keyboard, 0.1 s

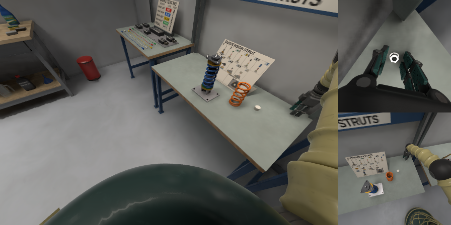R 869 639 538, 1 100 0, -51 1 -86, 40. Base. Camera 660, 0 77 64, 100 0 0

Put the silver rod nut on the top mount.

> x40
